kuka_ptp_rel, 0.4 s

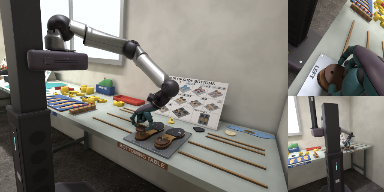R joints 32 101 -66 70 -102 -96 -13, 226 -380 57, -10 -3 -99, -5 100 -2, 31, tips 16 15 109, 16 77 109, 7 46 63, -10 43 56, -22 42 51. Torso joints 853. Base. Camera -328 -803 378, 78 59 -23, 61 -79 7

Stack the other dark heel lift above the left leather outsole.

PTP_REL {A1 0.25, A2 0.47, A3 0.25, A4 -0.63, A5 0.23, A6 0.34, A7 0.29}
GRIP(15.8)
